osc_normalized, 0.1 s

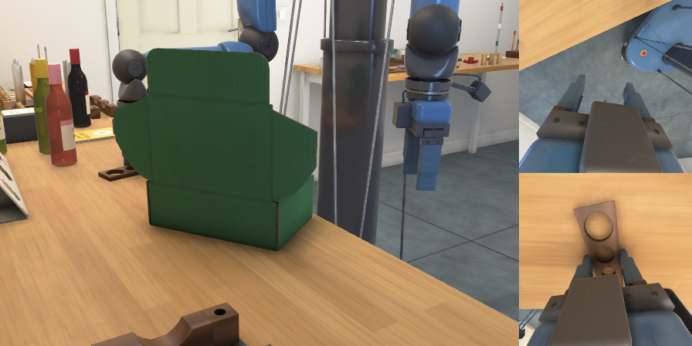R 312 -368 13, 0 0 -100, -33 -95 0, 51. L 386 269 110, 0 0 -100, -89 -45 0, 72. Base. Camera 1227 413 371, -85 -43 -30, -46 89 0

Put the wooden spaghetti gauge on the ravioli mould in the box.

[0.020, 0.045, 0.099, 0.000, 0.000, -0.042, 0.11, 0.000, 0.000, 0.000, 0.000, 0.000, 0.000, -0.53, 0.000, 0.000, 0.000]
